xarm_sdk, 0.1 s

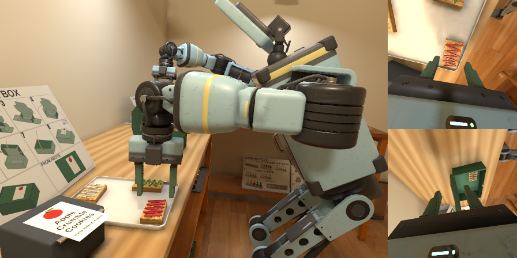R 610 -163 231, 4 33 -94, -100 3 -3, 54. L 435 490 66, 0 0 -100, -99 -12 0, 60. Base. Camera 288 994 326, 13 -97 -22, -99 -15 5
right.set_servo_cartesian([609.9, -163.0, 230.8, -178.3, 19.4, -91.0])
right.set_gripper_position(420)
left.set_servo_cartesian([435.3, 489.8, 65.6, -179.9, -0.3, -83.1])
left.set_gripper_position(466)
base.move(0.0, 0.0, 0.0)

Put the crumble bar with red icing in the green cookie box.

right.set_servo_cartesian([610.0, -162.8, 230.6, -178.3, 19.4, -91.0])
left.set_servo_cartesian([436.4, 488.2, 38.6, -180.0, -0.3, -83.1])
